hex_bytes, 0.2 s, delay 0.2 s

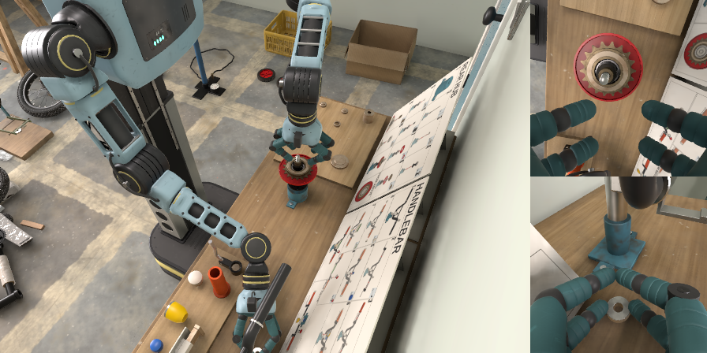R -76 871 193, -3 47 -88, -100 0 3, 0, tips 19 -10 128, 19 5 127, -19 17 130, -19 -18 130. L 40 707 586, 0 100 0, 96 0 -28, 34, tips 19 25 110, 19 -25 110, -19 -25 110, -19 25 110. Base. Camera 905, -5 80 60, 100 7 0

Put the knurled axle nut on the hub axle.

75F79A6CC8547FC7D6FF58008008008008008008008008008008008008047FF7FF800800800B1D800800800800800800800800800800800800800800800
